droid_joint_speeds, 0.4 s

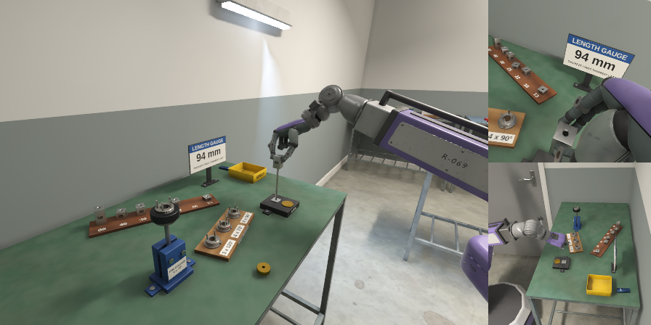R joints 31 108 47 28 -74 -1, 617 -209 173, 15 40 -90, 93 -36 0, 19, tips 15 31 121, 24 65 123, 7 65 122, -8 29 64, -17 31 57. Torso joints 482. Base. Camera 547 505 400, 23 -91 -33, -97 -25 1

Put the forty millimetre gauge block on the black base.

[0.00, -0.04, -0.009, 0.01, 0.04, -0.02, 0.95, 0.003, 0.000, 0.000, 0.000, 0.000, 0.000, 0.000, 0.000, 0.000, 0.000, 0.000, 0.000, 0.000, 0.000, 0.000, 0.000, 0.000, 0.000, 0.000]
